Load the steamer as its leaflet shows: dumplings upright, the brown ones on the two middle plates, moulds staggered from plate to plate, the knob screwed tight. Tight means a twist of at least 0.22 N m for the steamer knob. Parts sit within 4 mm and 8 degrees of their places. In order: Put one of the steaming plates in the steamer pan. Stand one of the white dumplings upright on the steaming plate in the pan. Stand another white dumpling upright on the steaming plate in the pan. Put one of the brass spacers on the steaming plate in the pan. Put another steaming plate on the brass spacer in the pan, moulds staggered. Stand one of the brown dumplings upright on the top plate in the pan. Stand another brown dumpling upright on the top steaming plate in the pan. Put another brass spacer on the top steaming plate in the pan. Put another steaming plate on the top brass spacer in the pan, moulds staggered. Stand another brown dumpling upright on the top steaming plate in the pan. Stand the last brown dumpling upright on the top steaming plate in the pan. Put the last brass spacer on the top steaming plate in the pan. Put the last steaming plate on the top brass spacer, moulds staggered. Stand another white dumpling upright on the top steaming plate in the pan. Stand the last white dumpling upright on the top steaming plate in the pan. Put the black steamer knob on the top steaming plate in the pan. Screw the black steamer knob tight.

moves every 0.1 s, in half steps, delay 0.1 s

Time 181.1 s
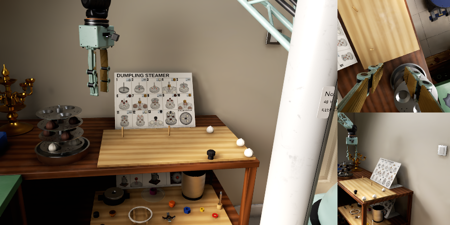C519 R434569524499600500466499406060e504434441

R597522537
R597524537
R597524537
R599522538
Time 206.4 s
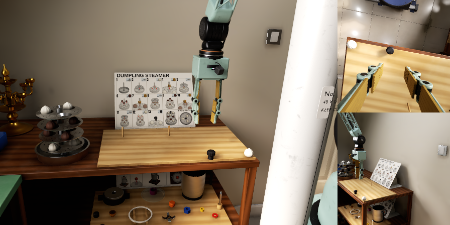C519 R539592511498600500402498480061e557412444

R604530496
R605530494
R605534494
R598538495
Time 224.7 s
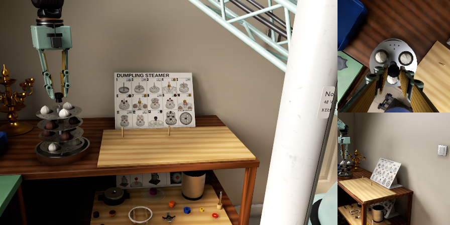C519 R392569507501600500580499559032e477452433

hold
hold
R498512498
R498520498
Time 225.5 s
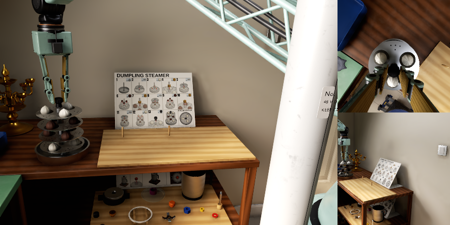C519 R392573507500600500580500560033e477453433

hold
R498504502500516500500
R498504502500534500500
R498504502500554500500
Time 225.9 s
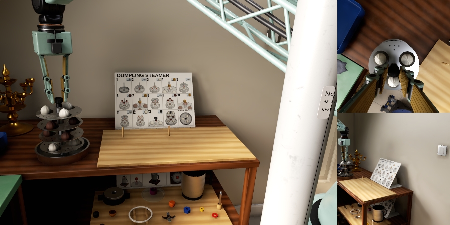C519 R392573507500600500585500552032e477453433

R498504502500572500500
R498504502500580500500
R498504502500580500500
R498504502500578500500
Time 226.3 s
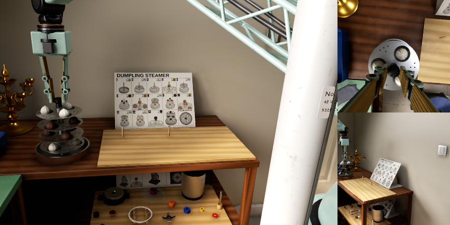C519 R392573507500600500600500501032e477453433

R500504502500580500500
R500504502500580500500
R500504502500580500500
R500504500500578500500
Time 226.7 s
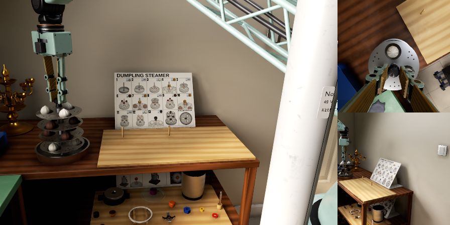C519 R392573507500600500578500437032e477453433

R500504500500578500500
R500504500500580500500
R500504500500580500500
R500504500500580500500
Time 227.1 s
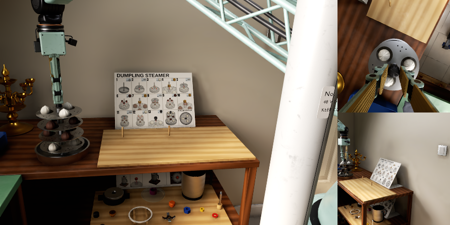C519 R392573507500600500535500406032e477453433

R500504500500580500500
R500504500500580500500
R500504500500580500500
R500504500500580500500
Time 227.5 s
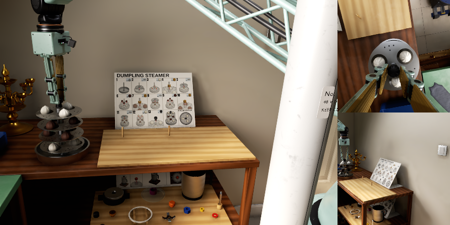C519 R392573507500600500475500403032e477453433

R500504500500580500500
R500504500500578500500
R500504498500578500500
R500504498500580500500
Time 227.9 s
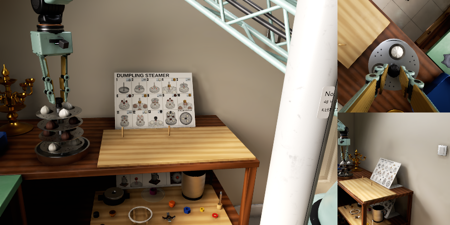C519 R392573507500600500419500441032e477454433

R500504498500580500500
R500504498500580500500
R500504498500580500500
R500502498500580500500
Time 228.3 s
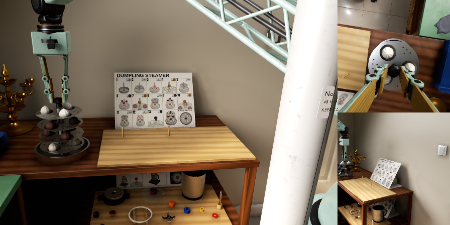C519 R392573507500600500400500499032e477453433

R498502498500578500500
R498502498500578500500
R498502498500580502500
R498502498500580502500
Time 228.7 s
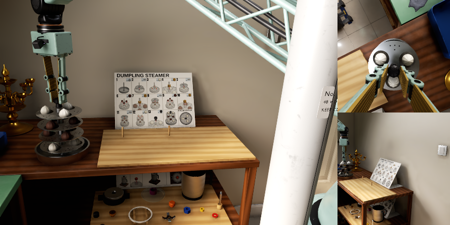C519 R392573507500600500417500556032e477453433

R498502500500580500500
R498502500500580502500
R498502500500580502500
R498502500500580502500
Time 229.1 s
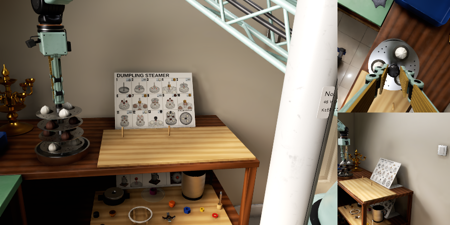C519 R392573507500600500465500594032e477454433

R498502500500578500500
R498502500500578500500
R498502500500580502500
R498502500502568502500
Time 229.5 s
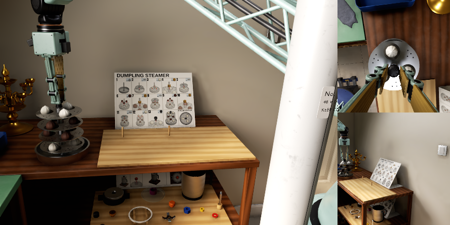C519 R392573507500600500525500597032e477454433

R498502500500550500500
R498502500500530500500
hold
hold
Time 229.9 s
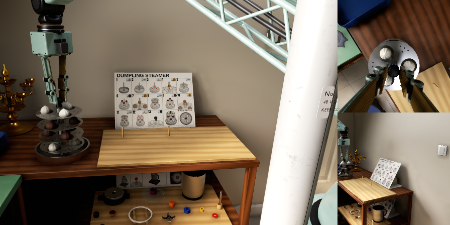C519 R392573507500600500548500587032e477453433

R498502500500500500515
R498502500500500500513
hold
hold
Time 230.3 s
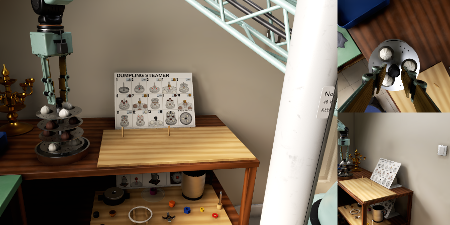C519 R392574507500600500549500587046e477454433

hold
R500500502500490500500
R500498502500474500500
R500498500500454500500
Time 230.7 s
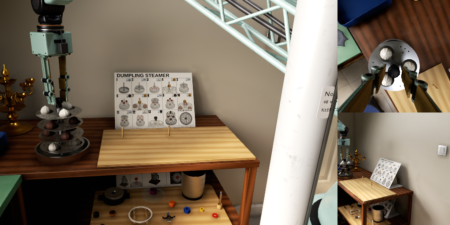C519 R392574507500600500540500592046e477454433

R500498498500434500500
R500500500500424500500
R500500500500422500500
R500500500500422500500
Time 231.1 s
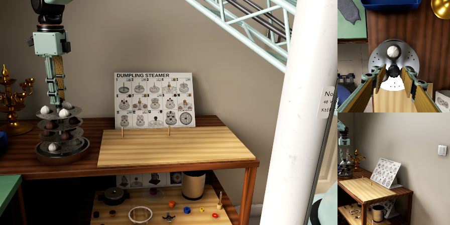C519 R392573507500600500493500600046e477454433

R500500500500422500500
R500500500500422500500
R500500500500422500500
R500500500500422500500
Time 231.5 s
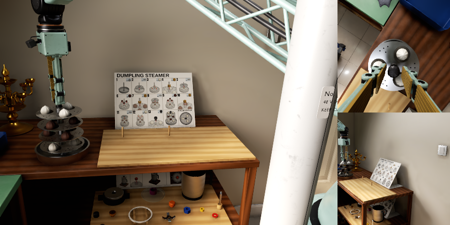C519 R392573507500600500431500573046e477453433

R500500500500422500500
R500500500500422500500
R500500500500422500500
R500500500500422500500
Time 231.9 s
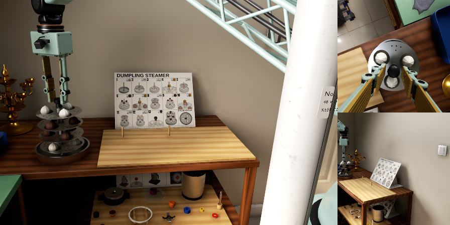C519 R392573507500600500404500528046e477453433

R500500500500422500500
R500500500500422500500
R500500500500422500500
R500500500500422500500
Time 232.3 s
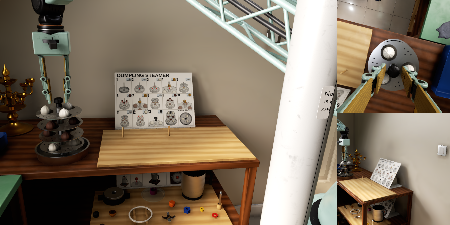C519 R392573507500600500406500467046e477453433

R500500500500422500500
R500500500500422500500
R500500500500422500500
R500500500500422500500
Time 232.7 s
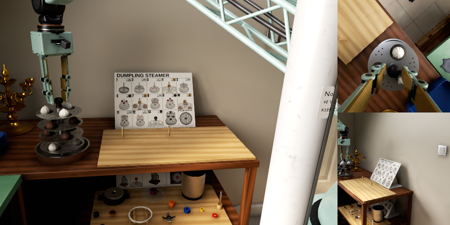C519 R392573507500600500448500415046e477453433

R500500500500422500500
R500500500500422500500
R500500500502422500500
R500500500502422500500
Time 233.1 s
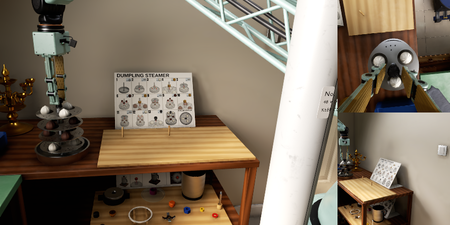C519 R392573507500600500499500400046e477454433

R500500500500422500500
R500500500500422500500
R500500500500422500500
R500498500500422500500
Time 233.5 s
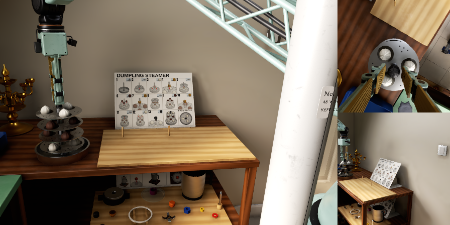C519 R392574507500600500556500417046e477453433

R500500502500422500500
R500500500500422500500
R500500500500422500500
R500502500500422500500
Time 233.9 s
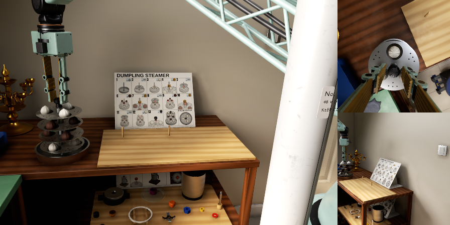C519 R392573507500600500596500472046e477454433

R500502500500422500500
R500500500500422500500
R500500500500422500500
R500500500500428500500
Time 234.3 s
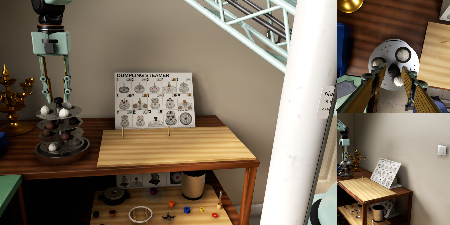C519 R392573507500600500595500533046e477454433

R500500500500444500500
R500500500500462500500
R500500500500482500500
hold
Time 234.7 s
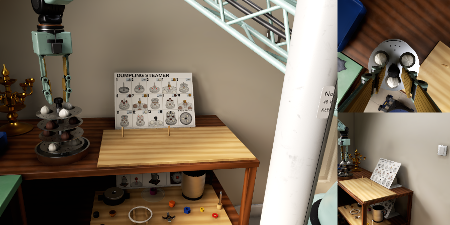C519 R392573507500600500580500560046e477454433

hold
R500500500500502500476
hold
hold
hold
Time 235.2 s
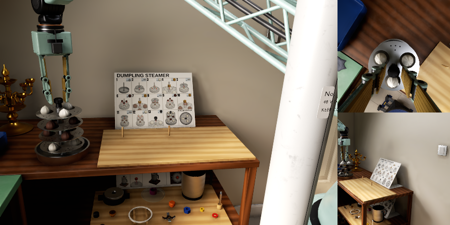C519 R392573507500600500580500560033e477454433

hold
hold
R500500500500504500500
R500502500500520500500
R500504500500538500500
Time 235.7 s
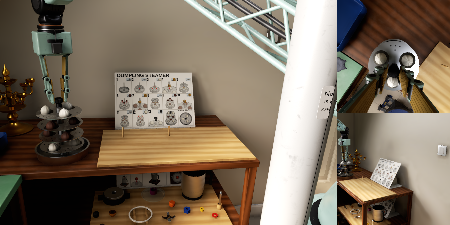C519 R392573507500600500582500557032e477454433

R500504500500558500500
R500504500500572500500
R500504500500578500500
R498504500500580500500
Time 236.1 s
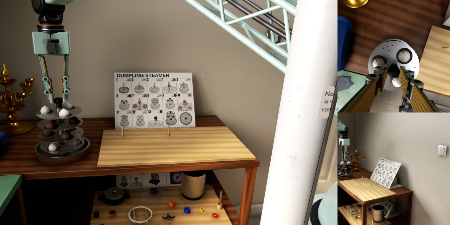C519 R392573507500600500598500521032e477454433

R498504500500580500500
R498504500500578500500
R500504500500578500500
R500504500500578500500
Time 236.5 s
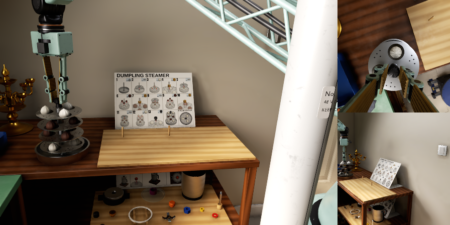C519 R392573507500600500589500454032e477454433

R498504500500580500500
R498504500500580500500
R498504500500578500500
R498504500500578500500
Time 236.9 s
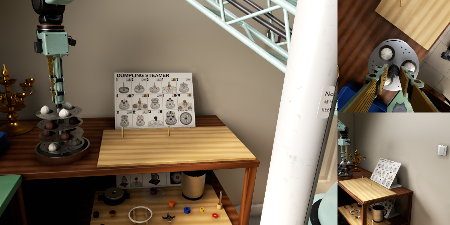C519 R392573507500600500553500415032e477453433

R498504500500580500500
R498504500500580500500
R498504500500580500500
R498504500500578500500
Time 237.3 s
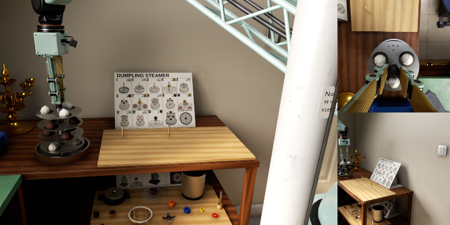C519 R392574507500600500486500401032e477453433

R498504500500578500500
R498504500500580500500
R498504500500580500500
R498504500500578500500
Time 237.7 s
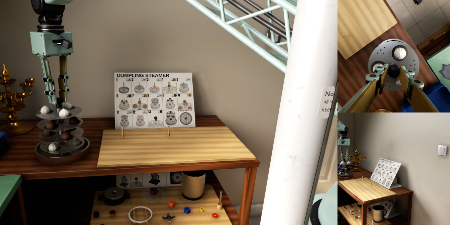C519 R392574507500600500438500422032e477453433

R498504500500578500500
R498504500500580500500
R500504500500580500500
R500504500500580500500
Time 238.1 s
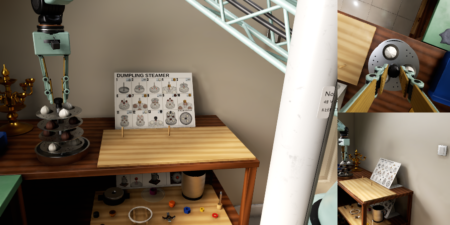C519 R392574507500600500402500479032e477453433

R500504500500578500500
R498504500500578500500
R498504500500580500500
R500504500500580500500
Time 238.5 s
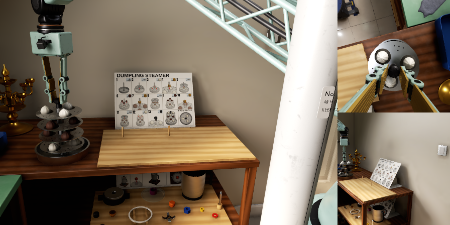C519 R392574507500600500405500532032e477454433

R500504500500578500500
R500504500500578500500
R500504500500580500500
R500504500500580500500
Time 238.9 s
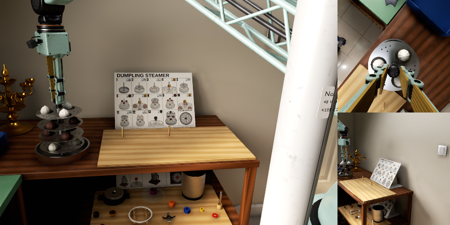C519 R392574507500600500441500580032e477454433

R500502500500578500500
R500502500500578500500
R500502500500580500500
R500502500500578500500
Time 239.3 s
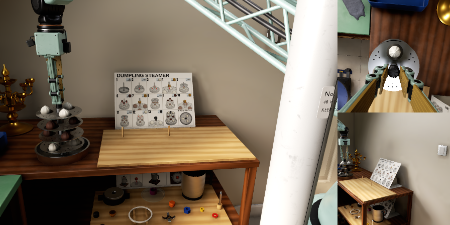C519 R392574507500600500506500600032e477454433

R500502500500564500500
R500502500500546500500
R500502500500524500500
R500502500500508500500
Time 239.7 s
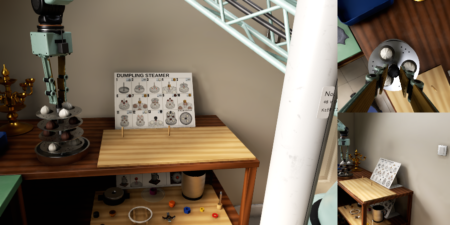C519 R392574507500600500547500588032e477454433

hold
hold
R500502500500500500515
R500502500500500500513
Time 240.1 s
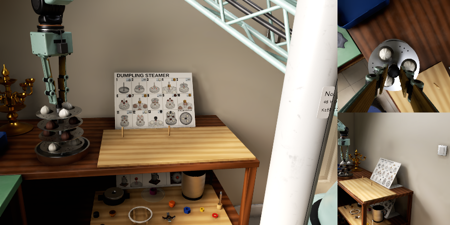C519 R392574507500600500549500587032e477454433

hold
hold
R500500500500492500500
R500498500500478500500
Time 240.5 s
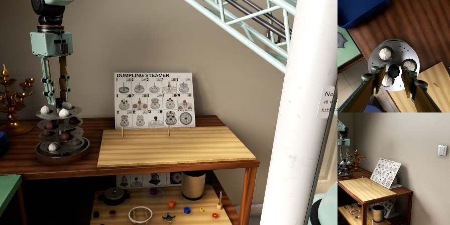C519 R392574507500600500548500588046e477454433

R500498500500460500500
R500498500500440500500
R498500500500426500500
R500500500500422500500
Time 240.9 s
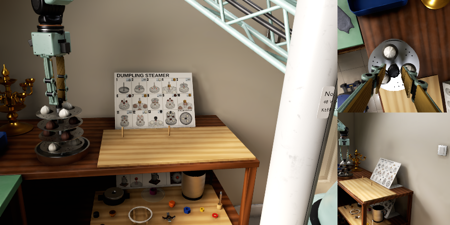C519 R392574507500600500505500600046e477454433

R500500500500422500500
R500500500500422500500
R500500500500422500500
R500500500500422500500
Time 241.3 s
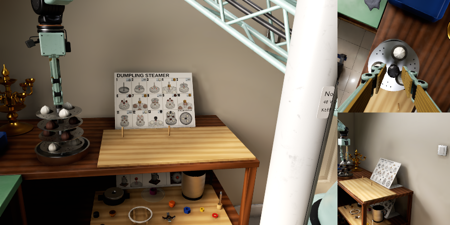C519 R392574507500600500454500589046e477454433

R500500500500422500500
R500500500500422500500
R500500500500422500500
R500500500500422500500
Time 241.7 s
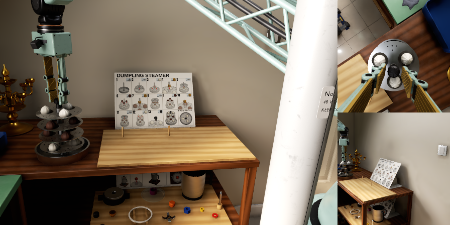C519 R392574507500600500411500546046e477454433

R500500500500422500500
R500500500500422500500
R500500500500422500500
R500500500500422500500
